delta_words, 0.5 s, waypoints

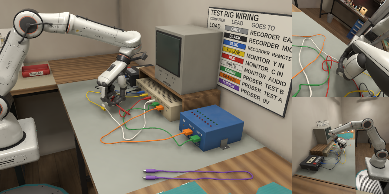R -135 477 996, 10 99 -9, -82 3 -57, 0, tips 25 58 155, 27 74 157, 9 64 89, -14 61 80, -31 59 72. Base. Camera 519, 0 40 92, 100 0 0

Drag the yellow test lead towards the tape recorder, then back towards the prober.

R right 18 down 3 near 38 ccw 2 open 1t503526484i505476483m500500500r500500500l501499501 B500500500
